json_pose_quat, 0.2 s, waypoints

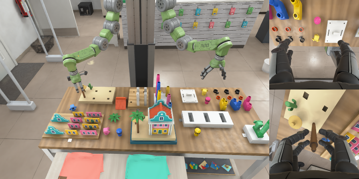R 537 -445 130, 0 0 -100, 86 51 0, 26, tips 19 -21 146, 18 21 146, -18 21 146, -18 -21 147. L 464 537 202, 0 0 -100, 0 -100 0, 126, tips 18 74 147, 18 -74 147, -18 -74 147, -18 74 147. Base. Camera 1461 71 986, -73 -8 -68, -6 100 -4
{"right": {"position": [0.537, -0.445, 0.130], "rotation": [0.001, -0.497, -0.868, 0.000], "gripper": 0.026, "thumb": [0.019, -0.021, 0.146], "index": [0.018, 0.021, 0.146], "middle": [-0.018, 0.021, 0.146], "ring": [-0.018, -0.021, 0.147]}, "left": {"position": [0.464, 0.537, 0.202], "rotation": [0.000, -1.000, 0.000, 0.000], "gripper": 0.126, "thumb": [0.018, 0.074, 0.147], "index": [0.018, -0.074, 0.147], "middle": [-0.018, -0.074, 0.147], "ring": [-0.018, 0.074, 0.147]}, "base": [0.000, 0.000, 0.000]}

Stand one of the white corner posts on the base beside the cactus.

{"right": {"position": [0.537, -0.445, 0.138], "gripper": 0.028, "thumb": [0.019, -0.022, 0.146], "middle": [-0.018, 0.022, 0.146], "ring": [-0.018, -0.021, 0.146]}}
